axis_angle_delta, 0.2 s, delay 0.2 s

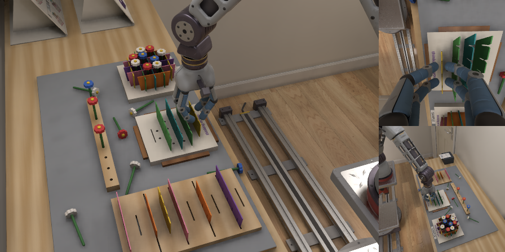R 602 -396 77, -1 2 -100, 100 0 -1, 11, tips 18 -13 147, 18 14 147, -18 14 147, -18 -14 146. Base. Camera 862 333 777, -23 -68 -70, -95 32 0

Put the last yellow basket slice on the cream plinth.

position: 0.8 1.3 2.2; gripper: 1.3; thumb: 0.0 -0.1 0.0; index: 0.0 0.1 0.0; middle: 0.0 0.1 0.0; ring: 0.0 -0.1 0.1
base: 0.0 0.0 0.0
